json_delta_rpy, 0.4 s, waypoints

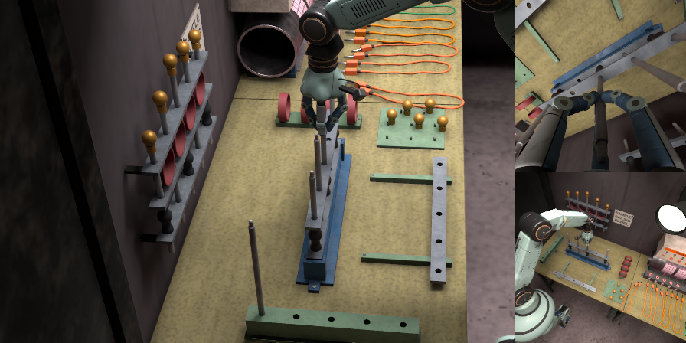R 514 -152 252, 2 1 -100, 87 49 2, 5, tips 0 -9 146, 9 6 146, -10 6 146. Base. Camera 322 1302 1319, 18 -76 -63, -98 -17 -8

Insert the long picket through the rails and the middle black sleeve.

{"arm": {"position": {"x": -0.5, "y": 0.3, "z": -1.1}, "grip": 0.01, "thumb": {"thumb_x": 0.0, "thumb_y": -1.1, "thumb_z": 0.0}, "index": {"index_x": 1.2, "index_y": 0.9, "index_z": 0.1}, "middle": {"middle_x": -0.9, "middle_y": 0.3, "middle_z": 0.0}}, "base": {"forward": -0.1, "left": -0.1, "turn_left": 0.0}}
